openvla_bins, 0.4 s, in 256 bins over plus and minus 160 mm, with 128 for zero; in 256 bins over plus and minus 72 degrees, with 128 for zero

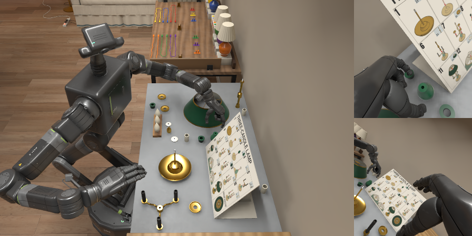R -167 224 1010, 51 29 81, 61 -79 -10, 96, tips 15 -12 123, 21 106 124, 4 106 125, -13 107 122, -28 104 102. L 205 32 1536, -10 87 48, -92 -26 28, 46, tips 15 -5 123, 15 -89 124, 6 -43 74, -10 -40 66, -21 -39 60. Base. Camera 1197, 0 -73 -69

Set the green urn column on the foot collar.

128 128 128 128 128 128 255 128 128 128 128 128 128 128 128 128 128 128 128 128 128 128 128 138 138 128 128 128 124 128 128 128 128 128 128 128 128 128 128 128 128 128 128 128 128 128 128
